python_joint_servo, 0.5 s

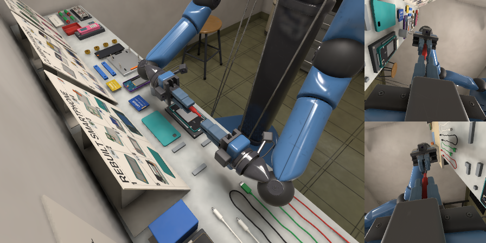R joints -2 4 61 91 -88 -24, 419 20 146, 0 100 0, 0 0 -100, 13. L joints 19 11 53 81 -107 -28, 430 110 145, -1 -100 0, 0 0 100, 7. Torso joints 786. Base. Camera 693 349 605, -38 -50 -78, -78 63 -2
right.servo_j([-0.036, 0.073, 1.073, 1.585, -1.532, -0.420])
right.gripper.move(0.013)
left.servo_j([0.323, 0.185, 0.923, 1.420, -1.865, -0.486])
left.gripper.move(0.007)
torso.move(0.786)
base.move(0.000, 0.000, 0.000)

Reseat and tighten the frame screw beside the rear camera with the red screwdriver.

right.servo_j([0.011, 0.025, 1.233, 1.473, -1.547, -0.355])
right.gripper.move(0.000)
left.servo_j([0.409, 0.208, 0.916, 1.352, -1.927, -0.492])
left.gripper.move(0.008)
